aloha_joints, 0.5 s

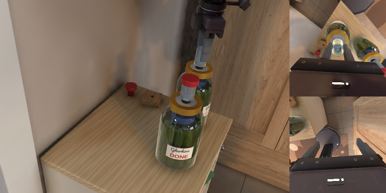R joints -13 138 45 122 -78 49 154, 389 -221 335, 1 -2 -100, 0 -100 2, 110. L joints 135 26 -114 116 -70 34 35, 422 78 239, 0 0 -100, -61 79 0, 32. Torso joints 650. Base. Camera 195 825 609, 39 -72 -57, -85 -52 8
[2.359, 0.457, -1.996, 2.018, -1.217, 0.587, 0.606, 0.29, -0.219, 2.416, 0.788, 2.134, -1.361, 0.862, 2.679, 1.00, 0.650, 0.000, 0.000, 0.000]

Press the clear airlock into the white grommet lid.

[2.377, 0.460, -2.002, 2.037, -1.207, 0.592, 0.620, 0.46, -0.212, 2.414, 0.790, 2.138, -1.365, 0.865, 2.680, 1.00, 0.650, 0.000, 0.000, 0.000]
